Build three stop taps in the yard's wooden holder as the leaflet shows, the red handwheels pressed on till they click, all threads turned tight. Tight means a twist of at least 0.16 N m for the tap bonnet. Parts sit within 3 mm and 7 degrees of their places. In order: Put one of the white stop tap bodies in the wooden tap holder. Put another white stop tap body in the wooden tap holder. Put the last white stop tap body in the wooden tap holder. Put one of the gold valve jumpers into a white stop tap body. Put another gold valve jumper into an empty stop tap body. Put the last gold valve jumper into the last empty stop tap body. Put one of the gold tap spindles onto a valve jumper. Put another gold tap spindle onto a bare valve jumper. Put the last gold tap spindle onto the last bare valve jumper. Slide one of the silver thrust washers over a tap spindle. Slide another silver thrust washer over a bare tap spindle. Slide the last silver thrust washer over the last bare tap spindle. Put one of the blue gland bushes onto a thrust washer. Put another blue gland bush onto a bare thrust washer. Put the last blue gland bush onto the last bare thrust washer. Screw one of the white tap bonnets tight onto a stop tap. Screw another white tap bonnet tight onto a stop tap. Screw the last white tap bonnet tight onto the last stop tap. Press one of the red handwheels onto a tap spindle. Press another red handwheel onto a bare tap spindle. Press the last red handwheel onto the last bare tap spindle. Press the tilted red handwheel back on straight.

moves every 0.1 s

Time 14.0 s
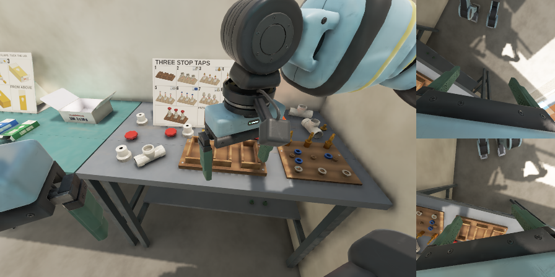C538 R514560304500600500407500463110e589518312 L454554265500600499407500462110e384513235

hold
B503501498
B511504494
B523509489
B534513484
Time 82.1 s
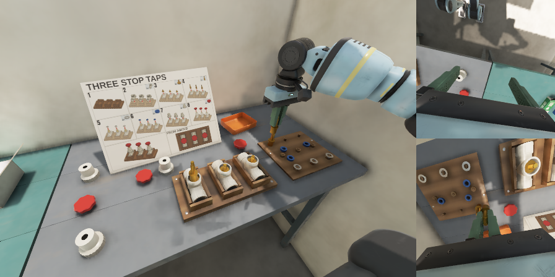C538 R555578366500600501407501464011e605535309 L419565252500600499407500462110e365530200

R456495469e490496505
R456496470499499501500
R456496469
R457495469
R457494469
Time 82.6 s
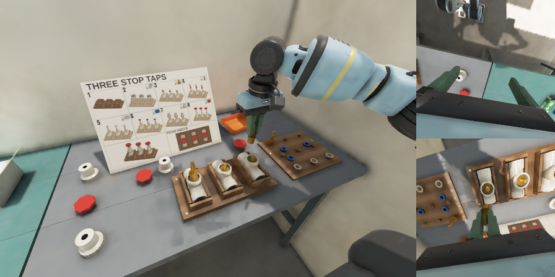C538 R532575349500600500407500463011e598534312 L419565252500600499407500462110e365530200

R456495469e476493509
R456496470499499500500e473492509
R459497472e473493508
R471506479
R484514488
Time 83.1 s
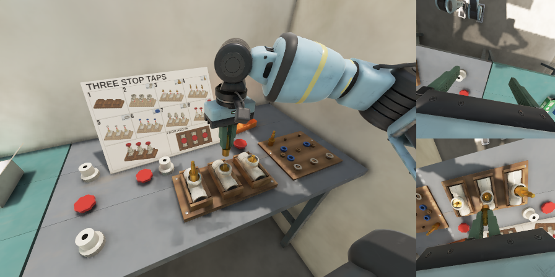C538 R512576336500600499407500462011e586531317 L419565252500600499407500462110e366530200

R493513495
hold
hold
hold
R503500493
R506502487501500500500
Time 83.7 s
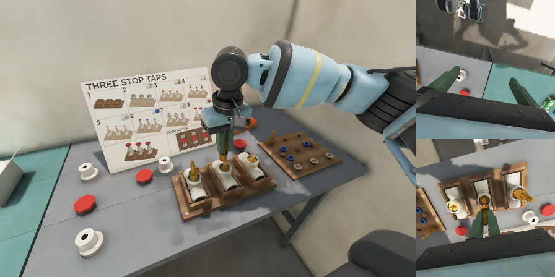C538 R511578334500600499407500462011e585533317 L419565252500600499407500462110e366530200

R505504490
R502505496
R499508500499500500500
R499510501
R500512500
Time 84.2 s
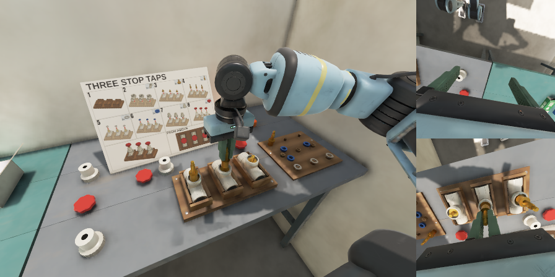C538 R512582331500600499407500462011e587534317 L419565252500600499407500462110e365530200

R501512500
R500508500
hold
hold
R500500500
R500500500500500500513
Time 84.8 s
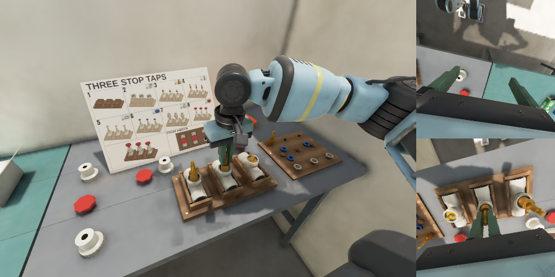C538 R512585331500600500407500462011e587536317 L419565252500600499407500462110e365530200

hold
hold
hold
R500498500
R500486500
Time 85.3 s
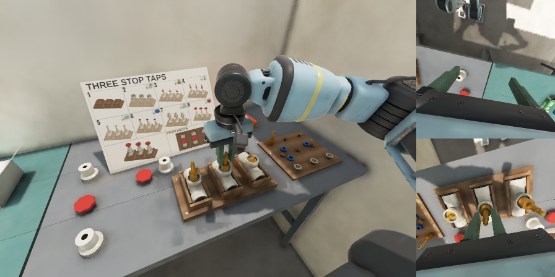C538 R512585331500600500407500462024e587536317 L419565252500600499407500462110e365530200

R500473500e499484498
R501463501
R504460503
R513466511
R523475520500500500505
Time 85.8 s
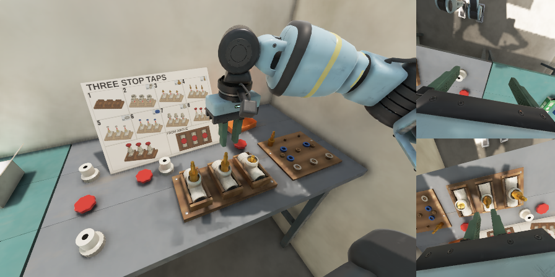C538 R515568334500600500407500462024e587528316 L419566252500600499407500462110e366530200

R531493528
R536509532
R537518534e522510493
R537519533501501500500e520509493
R537518533e515509495
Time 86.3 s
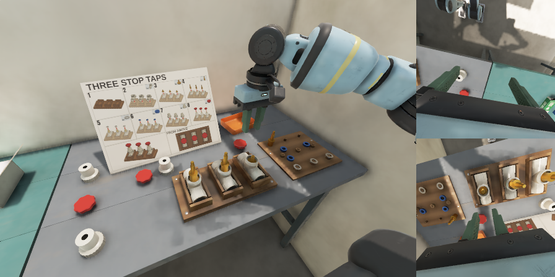C538 R533571350500600500407499463029e598532312 L419566252500600499407500462110e365530200

R537519533e512509496
R537520533e511509496
R537519533e507508498
R536518533e504506499
R536519532500501499500
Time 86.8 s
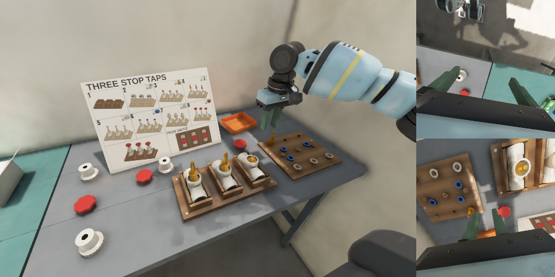C538 R554581368500600500407499463029e603536310 L419565252500600499407500462110e365530200

R529515526
R521511519
R511505510501500500500
hold
R500500500
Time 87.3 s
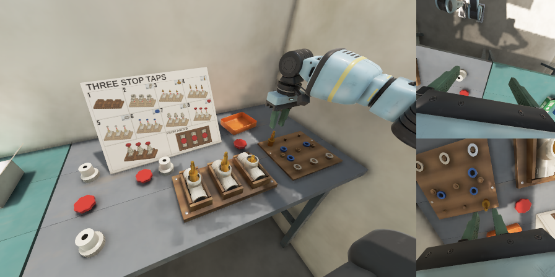C538 R563586376500600500407500464029e602538311 L419565252500600499407500462110e365530200

hold
R500502500
R499509501
R499517501500501500500
R499520500
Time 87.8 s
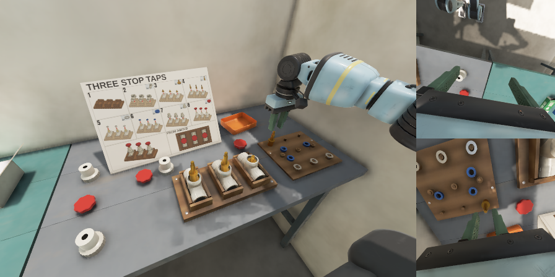C538 R563590377500600500407500464029e602540311 L419565252500600499407500462110e365530200

R500520500
R500520500
R500519500
R500514500
R500509500
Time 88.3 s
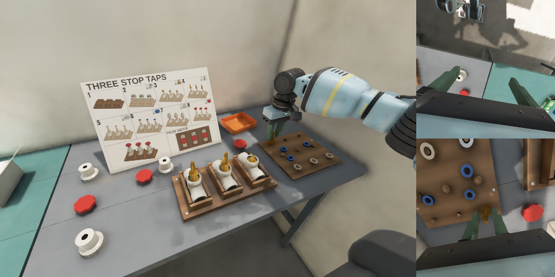C538 R563600377500600500406500465029e602544311 L419565252500600499407500462110e365530200

hold
hold
R500500500501500500471
hold
R500500500500500500500
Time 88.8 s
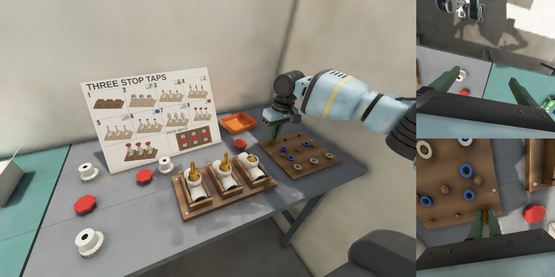C538 R563601377500600501406500465011e603545311 L419565252500600499407500462110e365530200

hold
hold
hold
R499486500e499491501
R497472497
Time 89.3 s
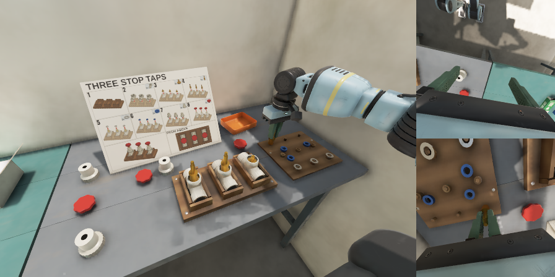C538 R563597376500600501406500465011e602543311 L419565252500600499407500462110e365529200

R489466487
R480470477
R472475469500499500500
R468479464499499500500
R466480462499499500500e499491500
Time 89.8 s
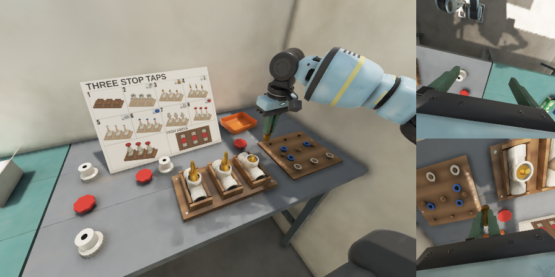C538 R550583362500600501407501464011e605538309 L419565252500600499407500462110e365530200

R466481463e496490501
R466481462e492490503
R468484464499499500500e491493504
R476496473e493496503
R485508484
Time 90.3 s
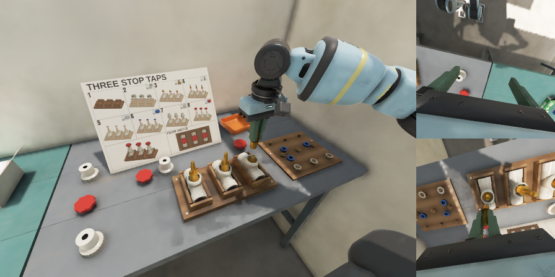C538 R534577345501600500407501462011e602534311 L419565252500600499407500462110e366530200

R493509492
hold
hold
hold
R502501494500500501500
R505503489
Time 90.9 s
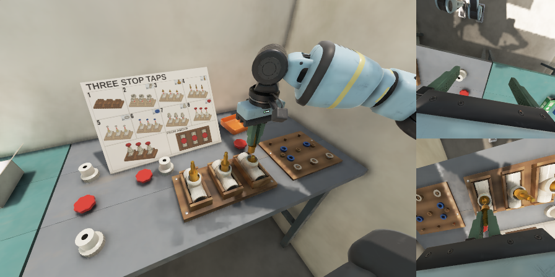C538 R534578342500600500407500462011e602535310 L419565252500600499407500462110e366530200

R504504491
R501505497
R500508500499500500500
R500510500
R500512500
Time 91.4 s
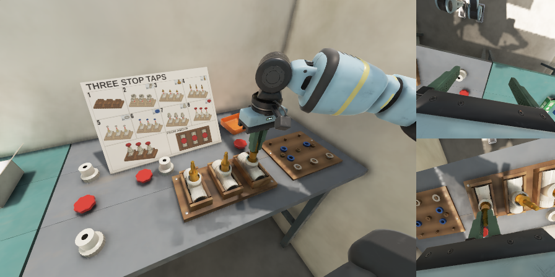C538 R535582340499600499407499462011e604536310 L419565252500600499407500462110e365530200

R500512500
R500508500
hold
hold
R500501500500500500513
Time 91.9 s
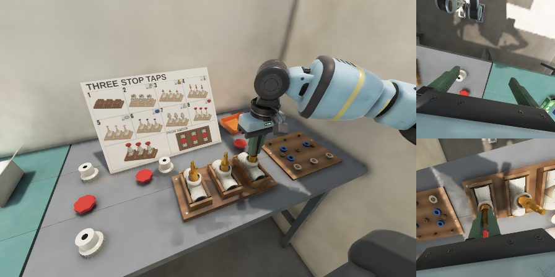C538 R534585340499600500407499462011e604538310 L419565252500600499407500462110e365530200

hold
hold
hold
R500492500
R500479500
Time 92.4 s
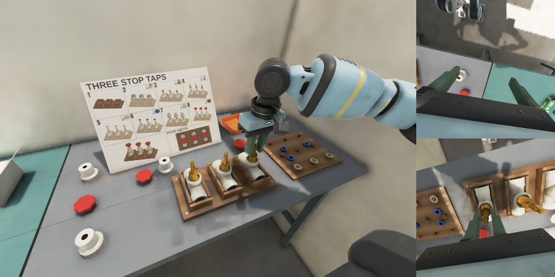C538 R535583340499600499407499462024e604537310 L419565252500600499407500462110e365530200

R501466500
R503460500
R511462503500500500518e503485496
R525473507e512488491
R539490510
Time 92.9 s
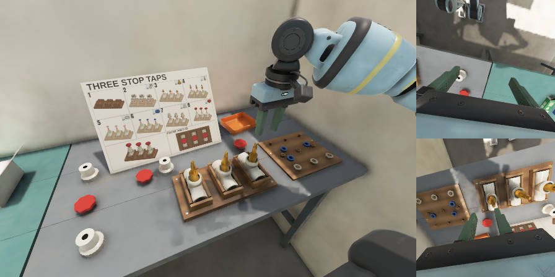C538 R542566342499600500407499462042e606531308 L419566252500600499407500462110e366530200

R546509511
R548521512
R547523512
R547524511
R548524511501501499500
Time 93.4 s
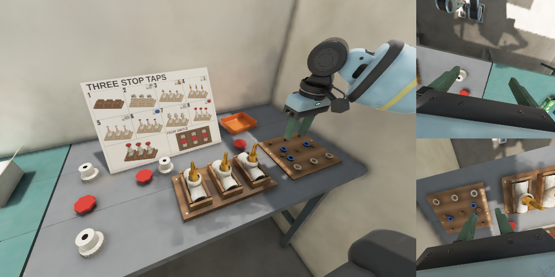C538 R568577348499600499407499463042e621538298 L419566252500600499407500462110e365530200

R548524512
R547524512
R547524512
R547523512
R547524511500501500500
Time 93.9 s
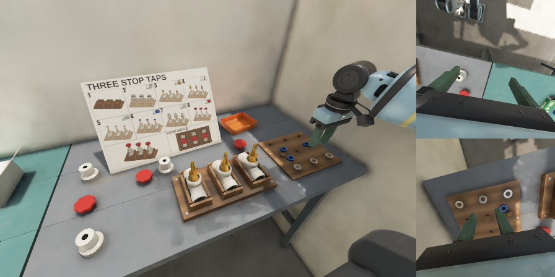C538 R594590354500600500407499463042e629543288 L419565252500600499407500462110e365530200

R547524511
R542521510
R533516508
R521510505
R509505502
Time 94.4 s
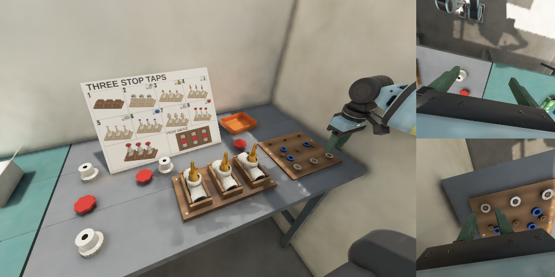C538 R611599358499600500407499464042e632545285 L419565252500600499407500462110e365530200

R501501501
hold
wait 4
Re500497501
hold
hold
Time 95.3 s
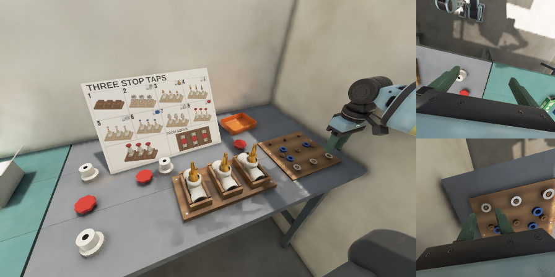C538 R611599359500600500407500464042e632545285 L419566252500600499407500462110e365530200

R500501500
R500502500
R499511498
R499519496
R500519497
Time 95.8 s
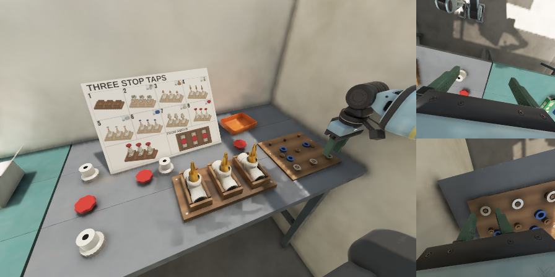C538 R611604358500600500407500464042e632545285 L419566252500600499407500462110e365530200

R500513499
R499507500
hold
hold
R500500500500500500460
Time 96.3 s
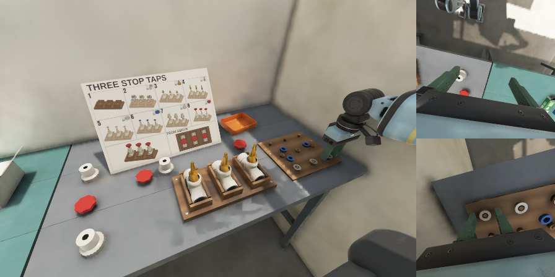C538 R611607358500600500407500464042e632546285 L419566252500600499407500462110e365530200

R500500500500500500460
R500500500500500500460
hold
hold
hold
R500485500
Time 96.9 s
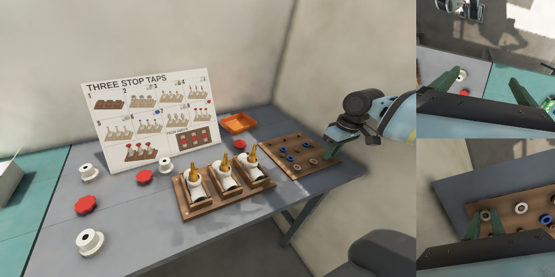C538 R611607358500600500407500464022e632546285 L419566252500600499407500462110e365530200

R500471500
R496461499
R490459498
R480461495
R470467492
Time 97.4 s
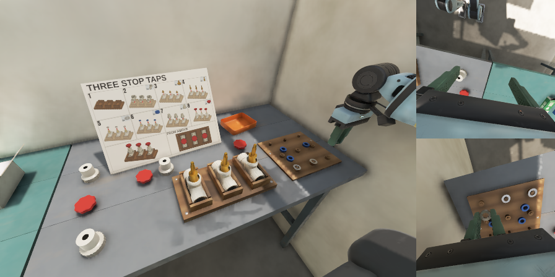C538 R606588357500600500407500464022e632543285 L419566252500600499407500462110e365530200

R460476489e494492508 Le501500500
R453484488500500500500
R450489487
R448492486
R448492486
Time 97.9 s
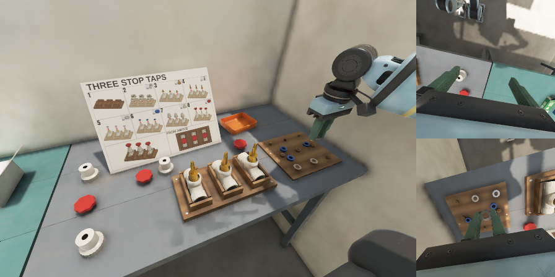C538 R581579350500600500407500464022e627540291 L419565252500600499407500462110e365529200

R448492486
R447492486e479491519
R448492487
R448492487500499501500
R448493486
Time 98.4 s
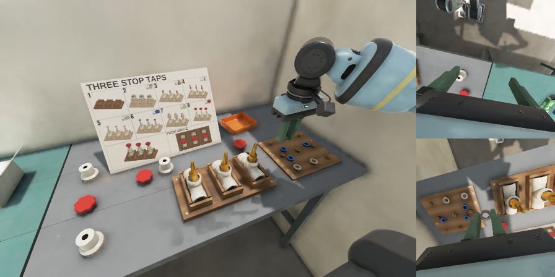C538 R553575343500600500407500463022e615536302 L419566252500600499407500462110e365529200

R448492486e468489521
R449492487
R449492486
R449493486499499500500
R448492487
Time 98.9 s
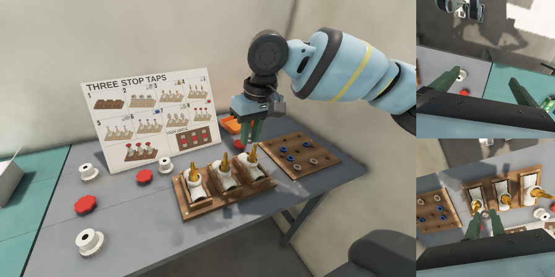C538 R525571336500600500407500463022e596532313 L419566252500600499407500462110e365530200

R448492487e458490513
R449492486e456488510
R449493486e454491508
R450500487e454495506
R454509488e459500504
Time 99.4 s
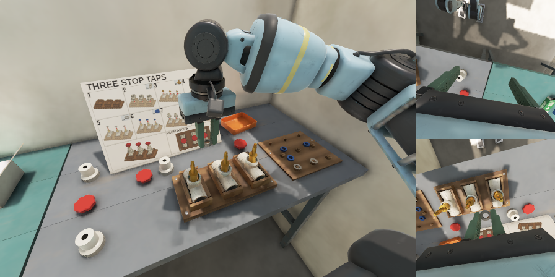C538 R497567328500600499407500462022e571526318 L419565252500600499407500462110e365529200

R470518492e475504502
R486522496e491509502
R497515500
hold
hold
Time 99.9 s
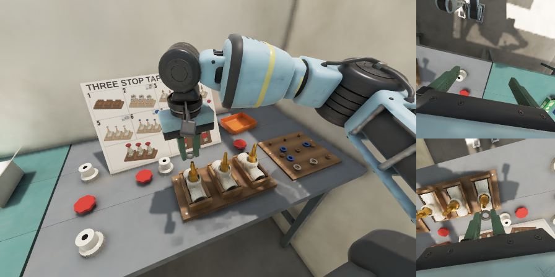C538 R489575326500600500407500462022e564530319 L419566252500600499407500462110e365529200

hold
R500500500
hold
R501500500
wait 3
R503501493
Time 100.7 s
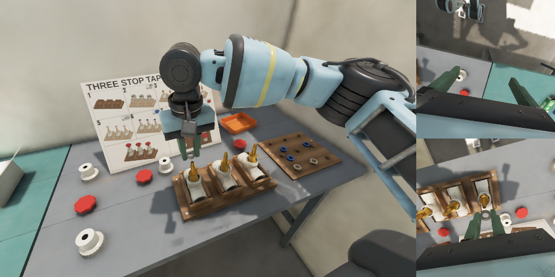C538 R489575326500600500407500462022e564529319 L419566252500600499407500462110e365529200

R505502487
R504505490
R501508497
R500511500
R500512500
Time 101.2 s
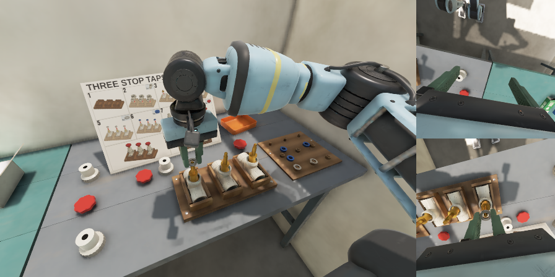C538 R490578323500600500407500462022e566531319 L419566252500600499407500462110e365529200

R500515500
R500517500
R500517500
R500514500
R500508500
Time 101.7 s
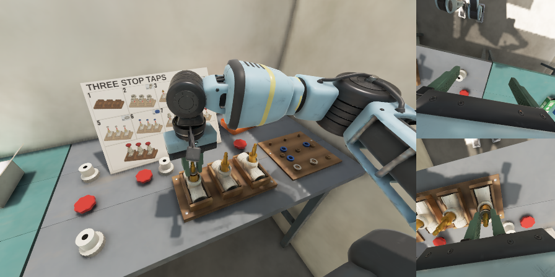C538 R490587323500600500407500462022e566536320 L419566252500600499407500462110e365529200

hold
hold
R500501500500499500515
hold
R500501500500500500500
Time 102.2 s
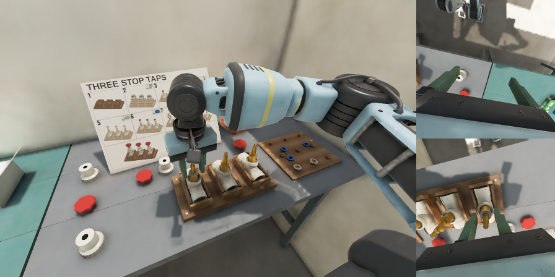C538 R490587323500600500408500462037e566536320 L419566252500600499407500462110e365529200

hold
R500497500
R500485500
R500471500e499482498 Le500500500
R500461500
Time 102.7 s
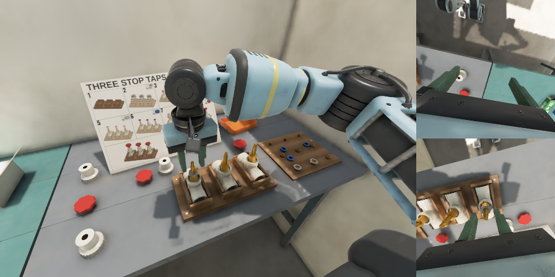C538 R490579323500600500408500462037e566533320 L419566252500600499407500462110e365529200

R501457500
R506456501
R513460504500500500505
R528473508
R542489512e538497495
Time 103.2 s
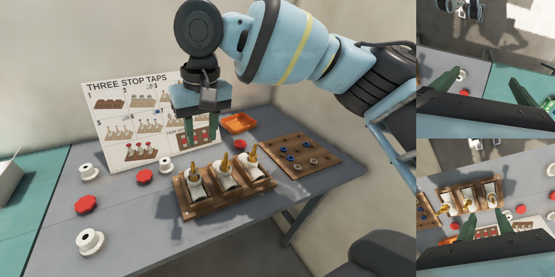C538 R499560325499600500408499462042e571524318 L419566252500600499407500462110e366530200

R550504514e546506494
R551514514e548513492
R551519514500501499500e546516490
R551520515e544514487
R550519514
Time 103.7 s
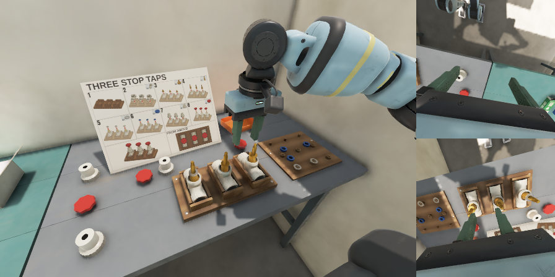C538 R527568333500600500407500463042e596530313 L419565252500600499407500462110e365530200

R550519514
R550520514
R550519514
R550519514
R550519514
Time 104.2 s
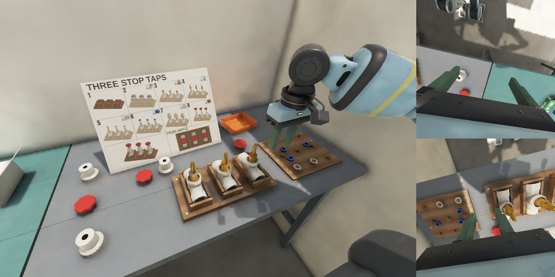C538 R554579340500600500407500463042e616538302 L419566252500600499407500462110e365530200

R550519514500501500500e527508477
R550519514e524505477
R550519515
R550520514
R550520514
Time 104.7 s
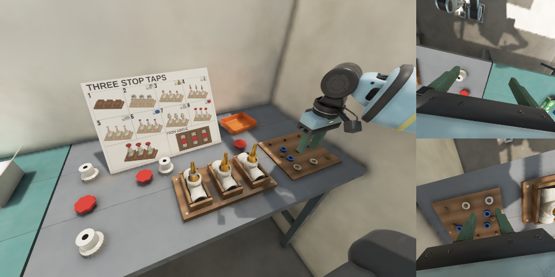C538 R581589347499600499407499463042e628542290 L419566252500600499407500462110e365530200

R547520513
R534523510
R519524505
R507515502
R502505501
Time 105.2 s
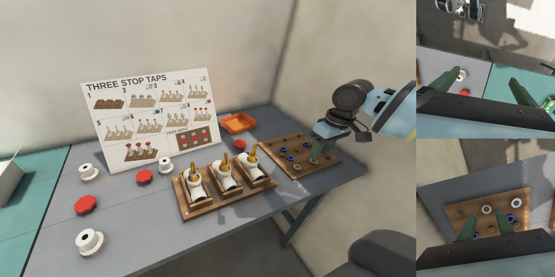C538 R594599351500600500407500463042e632544285 L419566252500600499407500462110e365530200

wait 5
R499499500
hold
R499500500
hold
hold
